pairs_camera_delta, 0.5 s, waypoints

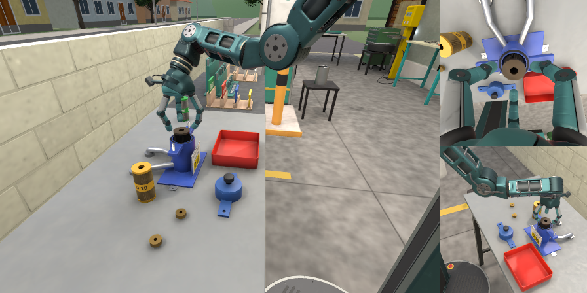R -120 -73 726, -1 87 49, 73 -33 60, 67, tips 0 -42 153, 36 21 153, -36 21 152. Base. Camera 461, 1 -87 -49

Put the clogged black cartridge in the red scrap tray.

position x=+0 y=+28 z=+16 thumb thumb_x=+0 thumb_y=+0 thumb_z=+0 index index_x=+0 index_y=+0 index_z=+0 middle middle_x=+0 middle_y=+0 middle_z=+0 | base forward=+0 left=+0 turn_left=+0.0
